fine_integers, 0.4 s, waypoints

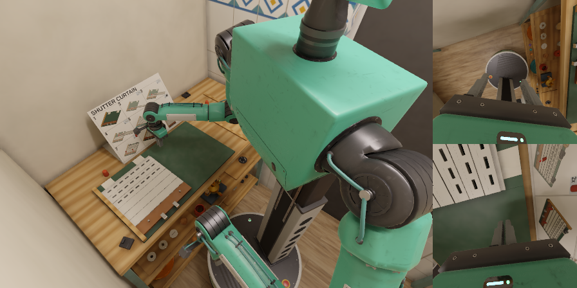R 328 -536 64, 1 1 -100, 38 -92 0, 5. L 303 81 167, 0 0 -100, 0 -100 0, 74. Base. Camera 399 317 980, -27 -60 -75, -91 41 0
32777,-53605,6397,-30744,-6145,-162,475,30341,8098,16683,-31384,-28,-47,7389,0,0,0

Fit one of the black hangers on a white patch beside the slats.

20664,-63395,8805,-31237,-1466,-1506,658,30321,8066,16713,-31388,-29,-59,7388,-3,-1,-3
